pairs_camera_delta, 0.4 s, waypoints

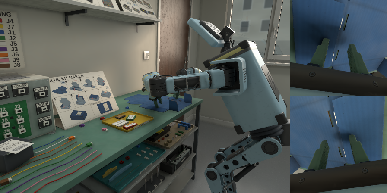R 254 2 1597, -25 96 -9, 54 22 81, 42. L 98 55 1389, 24 79 57, 53 -60 60, 39. Base. Camera 441, 0 -97 -26

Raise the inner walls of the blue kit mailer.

R: position x=+11 y=-75 z=+5 rotation rx=+7.6 ry=+1.5 rz=-5.7 grip=+3 | L: position x=-18 y=-64 z=-36 rotation rx=-7.8 ry=-1.5 rz=+5.3 grip=+5 | base forward=+0 left=+0 turn_left=+0.0
